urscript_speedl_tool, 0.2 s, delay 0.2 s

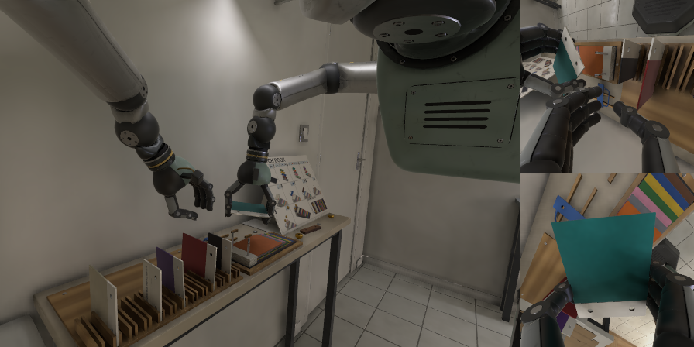R -24 211 687, -12 99 -5, 99 12 8, 83, tips 0 -52 145, 23 48 146, 0 48 146, -23 48 146. L -145 180 610, 38 79 48, -50 61 -62, 16, tips 0 18 145, 23 -16 146, 0 -16 146, -23 -16 146. Base. Camera 1166, 1 14 99, 100 -5 0

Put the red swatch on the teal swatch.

speedl(in_tool([0.014, 0.008, 0.022, -0.10, 0.07, 0.70]), a=5) # right
rq_move(117) # right
set_thumb([0.000, 0.000, 0.000]) # right
set_index([0.000, 0.000, 0.000]) # right
set_middle([0.000, 0.000, 0.000]) # right
set_ring([0.000, 0.000, 0.000]) # right
speedl(in_tool([0.005, 0.046, 0.016, -0.71, -0.02, 0.01]), a=5) # left
rq_move(221) # left
set_thumb([0.000, 0.000, 0.000]) # left
set_index([0.000, 0.000, 0.000]) # left
set_middle([0.000, 0.000, 0.000]) # left
set_ring([0.000, 0.000, 0.000]) # left
set_base([0.000, 0.000, 0.00])
